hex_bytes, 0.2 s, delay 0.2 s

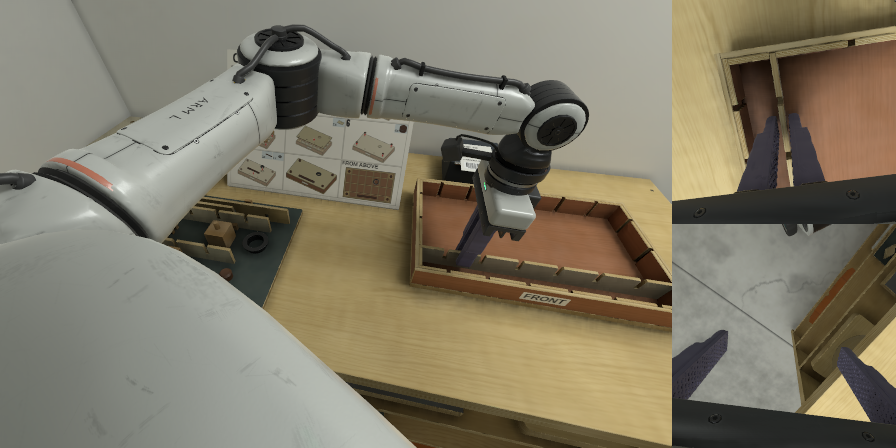R 451 301 -125, 0 100 0, -28 0 96, 128. L 227 413 323, -4 100 2, 20 -1 98, 13. Base. Head 41 46. Camera 462, 0 72 69, 100 0 0

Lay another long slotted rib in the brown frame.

8008008008008008000008058017AF80380F800D82800800800800800
